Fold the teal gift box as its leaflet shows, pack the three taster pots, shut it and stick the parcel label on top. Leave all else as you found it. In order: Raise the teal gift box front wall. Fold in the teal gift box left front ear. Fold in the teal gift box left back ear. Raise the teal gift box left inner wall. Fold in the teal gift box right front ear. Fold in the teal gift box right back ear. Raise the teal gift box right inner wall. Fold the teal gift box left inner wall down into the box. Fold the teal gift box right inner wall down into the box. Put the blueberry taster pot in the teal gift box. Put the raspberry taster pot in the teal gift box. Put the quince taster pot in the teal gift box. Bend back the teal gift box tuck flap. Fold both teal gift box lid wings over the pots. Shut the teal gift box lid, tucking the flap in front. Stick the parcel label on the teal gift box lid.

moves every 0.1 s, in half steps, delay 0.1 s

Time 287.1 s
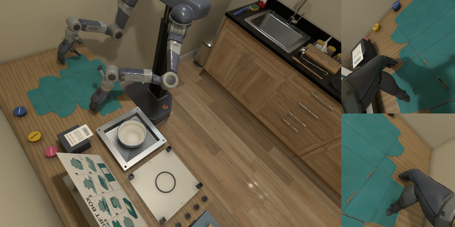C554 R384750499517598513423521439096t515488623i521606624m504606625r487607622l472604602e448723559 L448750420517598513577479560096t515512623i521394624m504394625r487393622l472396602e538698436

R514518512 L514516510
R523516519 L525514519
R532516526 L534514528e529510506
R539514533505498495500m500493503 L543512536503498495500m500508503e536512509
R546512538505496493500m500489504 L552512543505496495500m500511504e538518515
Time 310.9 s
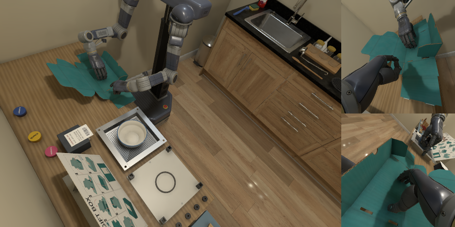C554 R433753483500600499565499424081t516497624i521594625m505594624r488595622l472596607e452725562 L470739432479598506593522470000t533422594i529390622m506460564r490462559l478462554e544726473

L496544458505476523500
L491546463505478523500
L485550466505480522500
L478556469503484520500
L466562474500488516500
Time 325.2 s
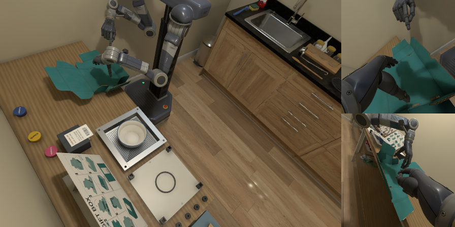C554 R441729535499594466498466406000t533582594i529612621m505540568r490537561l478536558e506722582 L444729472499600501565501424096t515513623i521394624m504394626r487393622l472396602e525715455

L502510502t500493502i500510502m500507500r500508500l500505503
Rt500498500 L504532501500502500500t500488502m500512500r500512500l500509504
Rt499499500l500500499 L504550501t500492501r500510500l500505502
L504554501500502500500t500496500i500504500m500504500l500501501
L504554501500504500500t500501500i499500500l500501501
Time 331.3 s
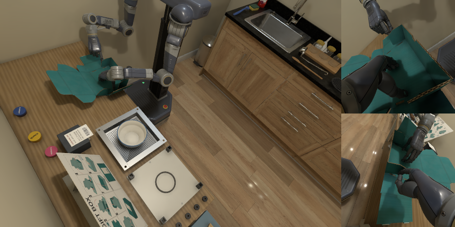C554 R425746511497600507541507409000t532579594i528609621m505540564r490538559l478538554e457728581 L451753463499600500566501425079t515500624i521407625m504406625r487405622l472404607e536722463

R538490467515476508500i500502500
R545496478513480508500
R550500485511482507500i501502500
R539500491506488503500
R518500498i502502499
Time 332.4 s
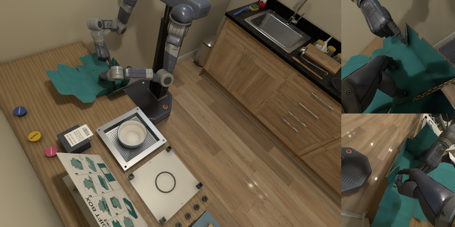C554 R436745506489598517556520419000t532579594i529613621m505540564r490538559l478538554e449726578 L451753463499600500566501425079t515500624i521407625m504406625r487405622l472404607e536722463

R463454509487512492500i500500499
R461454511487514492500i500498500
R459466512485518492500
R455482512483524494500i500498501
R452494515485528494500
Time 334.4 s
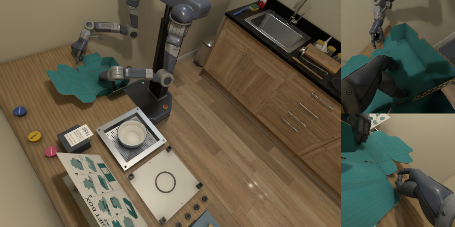C554 R393760507488589455476454415000t532579594i529609621m505540564r490538559l478538554e474730579 L451753463499600500566501425079t515500624i521407625m504406625r487405622l472404607e536722463

R528488482492494503500
R533472491496494503500
R539464493498490500500
R543460488502484500500i503502499
R538462483506476499500i504502499
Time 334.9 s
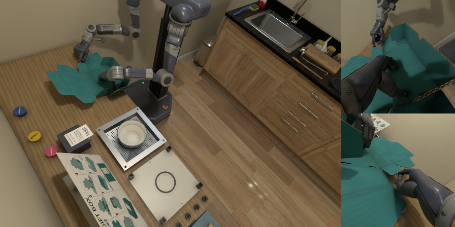C554 R400754504489586450481449416000t532578594i526609622m505540564r490538559l478538554e479730578 L451753463499600500567501425079t515501624i521407625m504407625r487405622l472404607e536722464

R529468478512470498500i504502500
R520472473516468500500i503501500
R515478466518468500500
R514486458522472501500i501501499e412488508
R514492452527476502500
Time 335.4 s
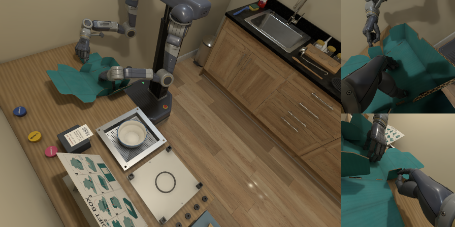C554 R407747497502592460506460408000t532579594i530609622m505540564r490538559l478538554e461729580 L451753463499600500567501425079t515501624i521407625m504406625r487405622l472404607e536722464

R511502450529484502500
R512512452529494502500i500501500
R508510467521500503500i499501500
R504504485
hold
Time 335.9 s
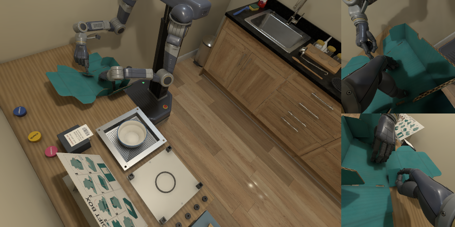C554 R409748486503599483515483403000t532579594i530610621m505540564r490538559l478538554e446725577 L451753463499600500567501425079t515501624i521407625m504406625r487405622l472404607e536722464

hold
hold
R501496504498502500500i499500500
R505482523494510501500
R510468545490520499500i499499500
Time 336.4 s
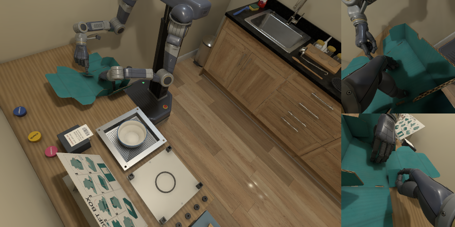C554 R410747489502598481512480403000t532578594i529611621m505540564r490538559l478538554e450726578 L451753463499600500567501425079t515501624i521407625m504406625r487405622l472404607e536722464

R510464559486528500500
R505466566486532500500
R498472571486534500500
R496480571484534502500
R502492572482532504500
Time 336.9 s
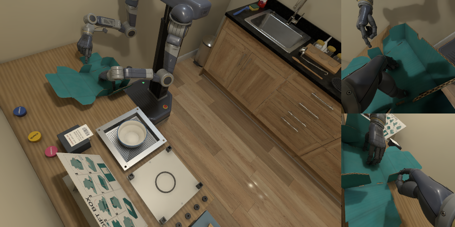C554 R410738504495595468486468406000t532579594i528610621m505540564r490538559l478538554e477730579 L451753463499600500567501425079t515501624i521407625m504406625r487405622l472404607e536722464

R510504575483530506500
R521518578481528507500
R531530578479528509500
R537534580477528511500e604446433
R539538579477526511500e574448435
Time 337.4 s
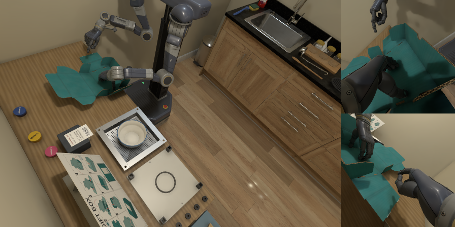C554 R414742525478586454464449422000t532579594i528610621m505540564r490538559l478538554e510720565 L451753463499600500567501425079t515501624i521407625m504406625r487405622l472404607e536722463

R542548573478524513500e547456445
R548560566478520513500e526466456
R553570559478518515500e508482469
R551576549478516515500e492500483
R535580532480512515500
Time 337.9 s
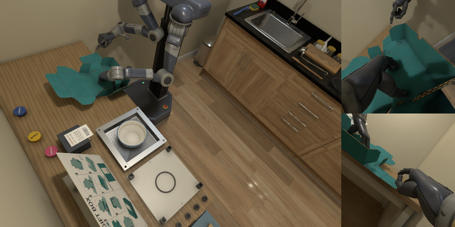C554 R427757544456570444458429444000t532579594i528610621m505540564r490538559l478538554e516712553 L451753463499600500567501425079t515501624i521407625m504406625r487405622l472404607e536722463

R514580510484510514500
R493568491487506510500
R477550477491504505500
R468528470496502503500
R465508468
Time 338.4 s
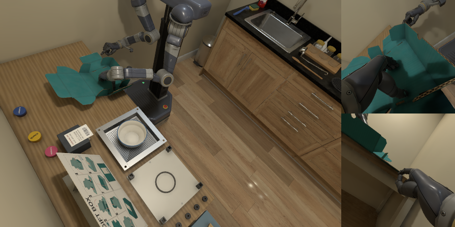C554 R426774543445557439461418458000t532578594i528610621m505540564r490538559l478538554e508718556 L451753463499600500567501425079t515501624i521407625m504406625r487405622l472404607e536722463

R475480479
R491454491
R497442492502496498500
R496436488504492497500i501500500
R497432480505488495500i501501500
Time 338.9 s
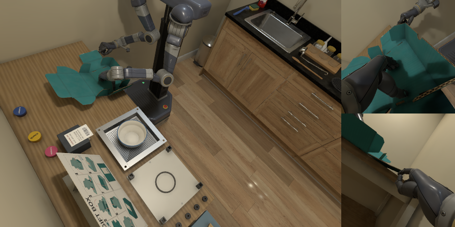C554 R422764538447559438462419456000t532578594i528609621m505540564r490538559l478538554e512715555 L451753463499600500567501425079t515500624i521407625m504406625r487405622l472404607e536722463

R498428472507484495500
R501426465509478495500e517490510
R509428460509474493500e510496513
R512436458511472492500e502504512
R516446453513470494500i500502499e491510509
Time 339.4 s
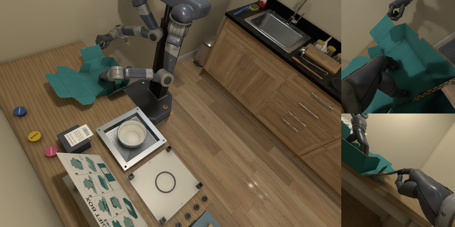C554 R423745529464567435467426442000t532578594i529609622m505540564r490538559l478538554e516714557 L451753463499600500567501425079t515501624i521407625m504406625r487405622l472404607e536722463

R514456452514468496500e482516517
R511466450512468496500e473522522
R511474448512470496500e469526526
R515480447512472496500
R521486449512476496500i501501500
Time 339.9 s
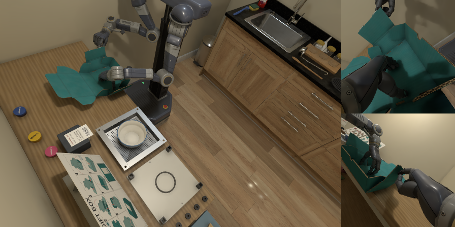C554 R427735516486576437484435426000t532578594i528610621m505540564r490538559l478538554e510720564 L451753463499600500567501425079t515501624i521407625m504406625r487405622l472404607e536722464

R526496452514478498500
R526506456516480500500
R523516461518480500500
R518526467518480500500
R515530474516482500500
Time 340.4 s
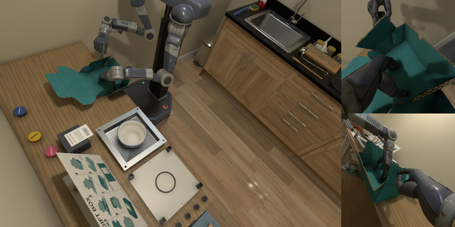C554 R434737504499585448499448415000t532579594i529613620m505540564r490538559l478538554e502724572 L451753463499600500567501425079t515501624i521407625m504406625r487405622l472404607e536722464

R508520485510490501500
hold
Ri501496502
R500502500i501495502
hold
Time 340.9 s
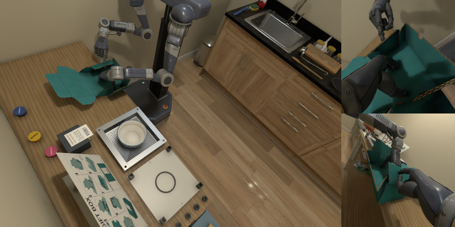C554 R436740501502588453505453412000t532578594i529614620m505540564r490538559l478538554e499726573 L451753463499600500567501425079t515501624i521407625m504406625r487405622l472404607e536722464

R498496502502498500500
R485472510510490501500i500494502
R474448516519482503500i500493502
R471444512523480505500i499493502
R476450503523480507500
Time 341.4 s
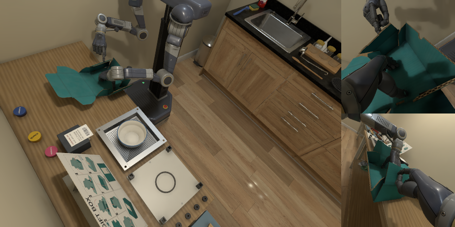C554 R432733504505592461514461409000t532578594i529607622m505540564r490538559l478538554e479730579 L451753463499600500567501425079t515501624i521407625m504406625r487405622l472404607e536722464

R482462488524480511500i500498500
R486474474526482513500e363478517
R489478465526482515500i500501499
R489480465526482515500
R489480463524482515500i500503499
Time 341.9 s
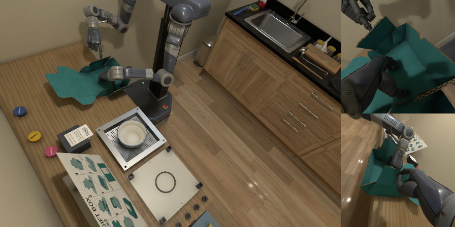C554 R427724498498599489536490407000t532578594i529603622m505540564r490538559l478538554e442723581 L451753463499600500567501425079t515501624i521407625m504406625r487405622l472404607e536722464

R489482463525482517500i500504499
R489482463525482517500i500505499
R489482465526482515500
R491482465526482515500i499504499
R491482465525482517500
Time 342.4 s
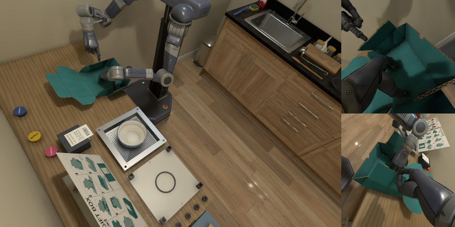C554 R423720490485598510550516415000t532578594i529607622m505540564r490538559l478538554e421707566 L451753463499600500567501425079t515501624i521407625m504406625r487405622l472404607e536722464

R489484465525484517500i499504499
R489484467524484515500
R495490480515490508500i501504499
R499496494i501500500
hold
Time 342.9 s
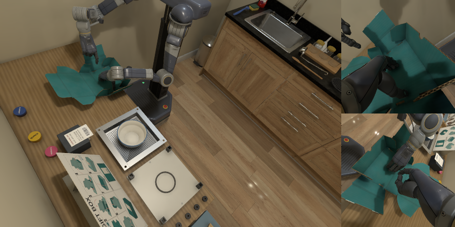C554 R420716483472592525557537427000t532578594i528612621m505540564r490538559l478538554e415696553 L451753463499600500567501425079t515501624i521407625m504406625r487405622l472404607e536722464

Ri500498501
hold
hold
hold
hold
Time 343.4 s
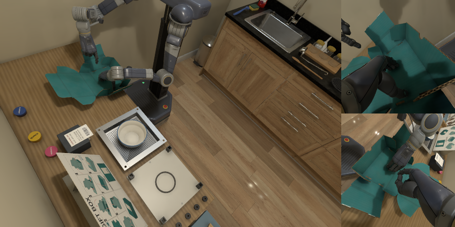C554 R420716483472593525557537426000t532578594i529610621m505540564r490538559l478538554e415696554 L451753463499600500567501425079t515501624i521407625m504406625r487405622l472404607e536722464

Rt500493508i499499500m500499504r500500501
Rt497473523i497498501m500500523r500496511l501497505
Rt490439531i494497502m499526552r499509545l501497527
Rt488429521i494496502m499559553r496547561l498521550
Rt487442506i496498502m499556533r498565546l492560543
Rt491465496m500534507r499551516l494563519
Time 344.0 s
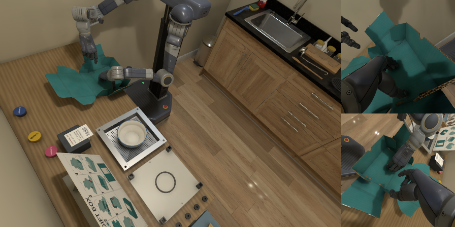C554 R420716483472593525557537426066t522512627i522606624m504579624r487563618l477545599e415696554 L451753463499600500567501425079t515501624i521407625m504406625r487405622l472404607e536722464

Rm500518499r501522500l498538498
Rm500510499r500513497l501514495
Rr500509498l500508496
Rl499506497
hold
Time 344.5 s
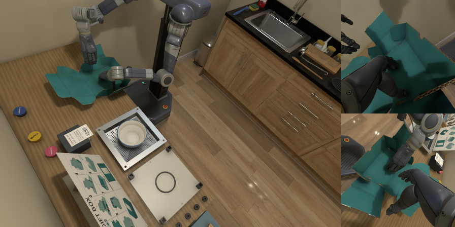C554 R420716483472593525557537426096t515488623i521606624m504606625r488606622l472603603e415696554 L451753463499600500567501425079t515501624i521407625m504406625r487405622l472404607e536722464

hold
hold
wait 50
R496510501t500506501i500495501m500497500r500497500l500498501
R492520501500500502500t500509501i500491501m500495500r500495500l500497502
R490522501t500508501i500492501m500495500r500495500
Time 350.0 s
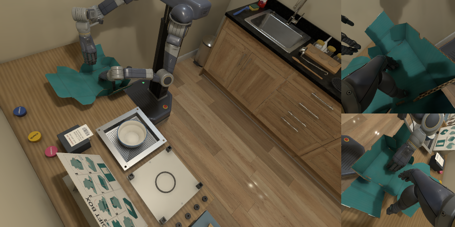C554 R419718484471593525557537426093t515494624i521600625m504603625r488603622l472603603e415697554 L451753463499600500567501425079t515501624i521407625m504406625r487405622l472404607e536722464

R488522502t500506500i500494500m500495500r500495500
R488522502t500506500i500494500m500495500r500495500l501497502
R490522501498500500500t499505500i500495500m500495500r500495500l501496502
R490522501t499506500i500494500m500495500r500495500
R488522502t500506500i500494500m500495500r500495500l500498501
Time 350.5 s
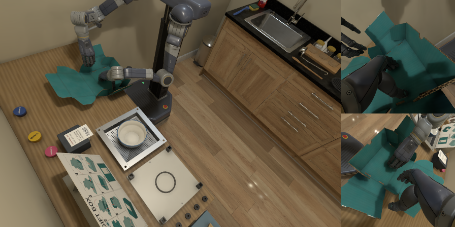C554 R416724484471593524556537426074t515503624i521590625m504595625r488595621l472598606e416699557 L451753463499600500567501425079t515501624i521407625m504406625r487405622l472404607e536722464

R488522502t500506500i500494500m500495500r500495500l500496502
R490522501t500505500i500494500m500495500r500495500
R492520501498500502500t500505500i500495500m500495500r500495500l500496502
R492520501t500504500i500495500m500495500r500495500l500496502
R496518501t500504500i500495500m500495500r500495500l500496501
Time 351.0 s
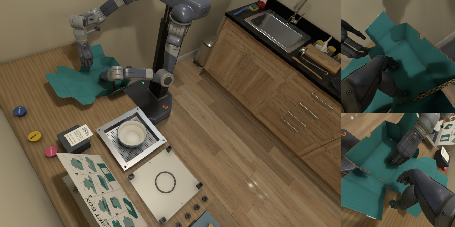C554 R413730484470592524556537426058t515511624i521581625m504587625r488587621l472592608e418702559 L451753463499600500567501425079t515501624i521407625m504406625r487405622l472404607e536722464

R498516500t500504500i500495500m500495500r500495500l500495501
R500514500i500495500m500495500r500495500l500496500
R502514500t500503500i500495500m500495500r500495500l499499499
R502514500t500503500i500495500m500495500r500495500l499502499
R500514500t500503500i500495500m500495500r500495500l499503498
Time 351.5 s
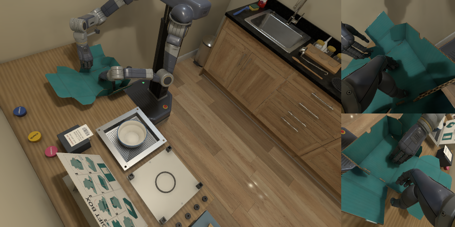C554 R413735484470592524556537426043t515517624i521572625m504578625r488578621l473582611e419703560 L451753463499600500567501425079t515501624i521407625m504406625r487405622l472404607e536722464

R500514500t500504500i500495500m500495500r500495500l499503498
R502514500t500504500i500495500m500495500r500495500l499503498e499500504
R502514500t500504500i500495500m499495500r500495500l499508498
R500512500t500504500i500495500m499495500r500495500
R500510502t500504500i500495500m500495500r500495500
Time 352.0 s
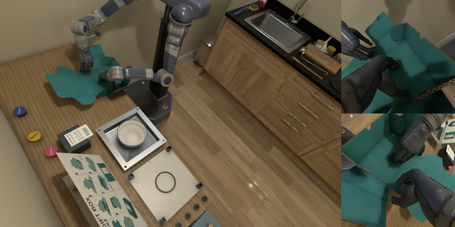C554 R413738484470592524556537426031t515522624i521565625m504571625r488571621l472588610e419704561 L451753463499600500567501425079t515501624i521407625m504406625r487405622l472404607e536722464

R500508500t500504500i500495500m500495500r500495500
R500508500t500504500i500495500m500495500r500495500
R502508500t500504500i500495500m500495500r500495500
R502508500t500504500i500495500m500495500r500495500
R502508500t500504500i500495500m500495500r500495500
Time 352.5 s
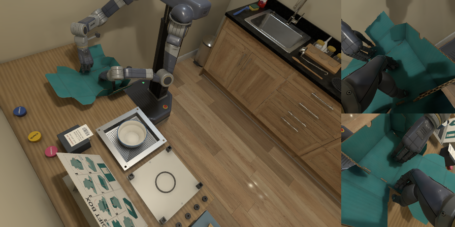C554 R412741484470592524556537426017t515528624i521557626m504563625r488563622l472590609e420705561 L451753463499600500567501425079t515501624i521407625m504406625r487405622l472404607e536722464

Rt500504500i500495500m500495500r500495500
Rt500504500i500495500m500495500r500495500
Rt500504500m500495500r500495500
Rt500499500i500499499m500495500r500495500
Rm500495500r500495500
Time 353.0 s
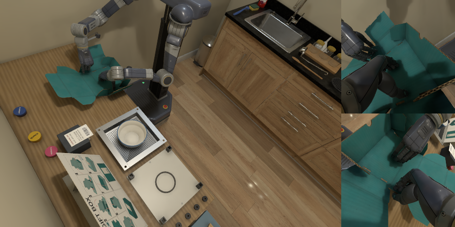C554 R413741484470592524556537426008t515530625i521552626m504555626r488554622l472590609e420705562 L451753463499600500567501425079t515501624i521407625m504406625r487405622l472404607e536722464

Rt500505499i500496499m500499500r500492500
Rt501513496i499492498m500498498
R500502502t502521493i499489496m501496497r500496498
R507504507497500506500t503521493i499489495r501493497
R516506514492500513500t503518494i499489495r501493496
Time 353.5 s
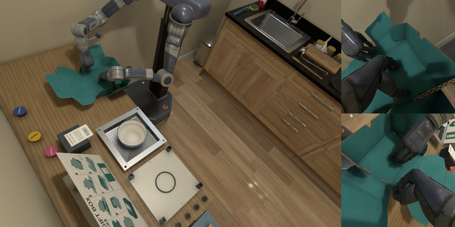C554 R414741484468592521556536426002t515535623i521550625m504553624r487552623l472590609e421706562 L451753463499600500567501425079t515500624i521407625m504406625r487405622l472404607e536722464

R523508517490502514500i499488495
R525514519492502513500t502516495
R525518521492502515500r501496498
R527522522492502515500
R525526521490502516500t501518494m500500501r501498499
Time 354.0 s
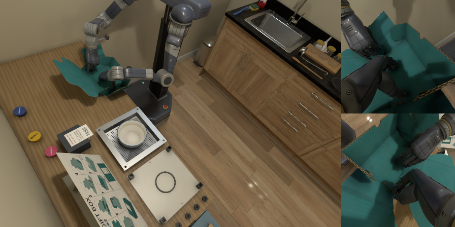C554 R420743488456589511551536422001t516534624i522549625m505551623r488549621l472590609e428714571 L451753463499600500567501425079t515500624i521407625m504406625r487405622l472404607e536722464

R525526519488502516500
R523528517488502516500
R520526513488502516500
R513516508m500499499r500499500
R506508503501500504500
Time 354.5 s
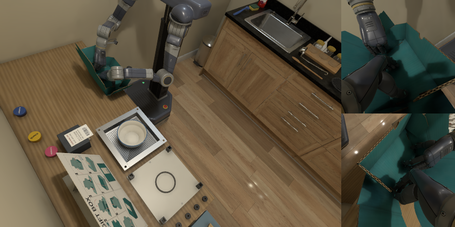C554 R425748490444583501546532417000t516535624i522549625m505551624r488549620l472590609e441722581 L451753463499600500566501425079t515501624i521407625m504406625r487405622l472404607e536722464

hold
hold
L500500500500500500500
hold
hold
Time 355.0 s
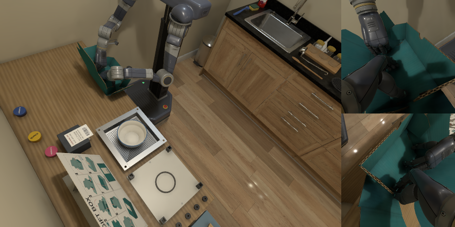C554 R425748490443582502546533417000t516535624i522549625m505551624r488549621l472590609e441723581 L451753463499600500566501425078t515500624i521407625m505406625r487405622l472404607e536722463

R501502504i498488494
L500498502
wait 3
L502500502
Lt500501500i500499500m500499500
Ri495487494m500501500 Lt500502500i500497500m500498500r500498500l500498499
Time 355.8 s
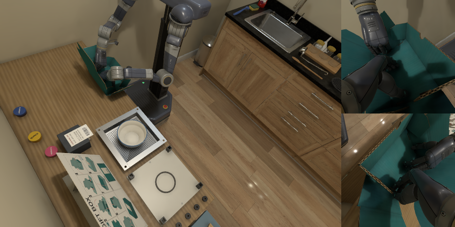C554 R425748490443582502546533417000t516535624i524549625m505551624r488549621l472590609e441723581 L451753463499600500567501425079t515500625i521406625m504406625r487405622l472404607e536722464

Lt500504500i500496500m500496500r500497500l500497499
Rm500499499 Lt500504500i500496500r500497500
Li500498500m500497500l500498499
Lm500498500
L499490506500502500500
L496474513500506500500
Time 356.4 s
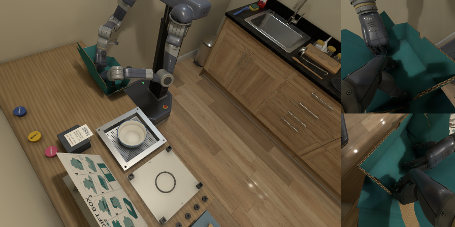C554 R425748490443582502546533417000t516535624i523549625m505551623r488548621l472590609e441723581 L451753463499600500566501425088t515505624i521402625m504402625r487402622l472402605e536721463

L500454516500506500500
L510438513500504500500
L521426505500500500500m500501500
L530420500502496502500
L539428493505488503500
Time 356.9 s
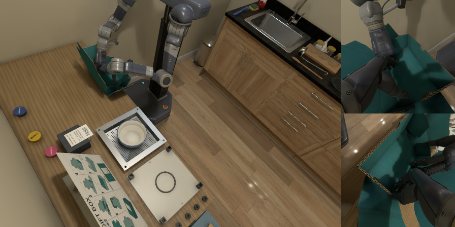C554 R425748490443582502546533417000t516535624i523549625m505551623r488548621l472590609e441723581 L453737466499600501564501423088t515505624i521402625m504402625r487402622l472402605e534719460

L546444484507480507500
L550458479508474511500
L549464477510470511500
L549466477510468511500
L549468477510468513500
